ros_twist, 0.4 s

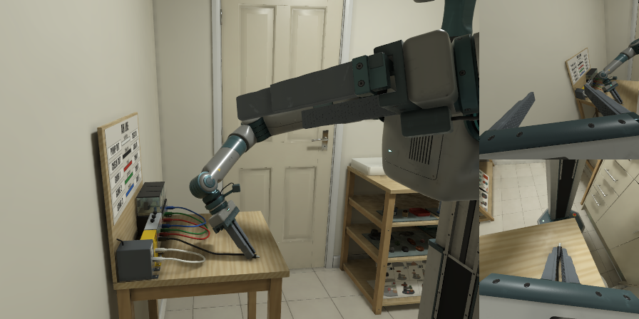R 463 -226 867, -54 24 -81, 40 91 0, 11. L 513 299 1349, 69 -68 -23, -72 -68 -16, 128. Base. Camera 613 656 1380, -13 -96 -23, -99 13 0

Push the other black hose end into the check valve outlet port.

right_twist: {linear: {x: 0.023, y: -0.002, z: 0.049}, angular: {x: 0.00, y: 0.01, z: -0.13}}
right_gripper: {position: 0.000}
left_twist: {linear: {x: 0.000, y: 0.000, z: 0.000}, angular: {x: 0.00, y: 0.00, z: 0.00}}
left_gripper: {position: 0.128}
cmd_vel: {linear: {x: 0.000, y: 0.000}, angular: {z: 0.000}}
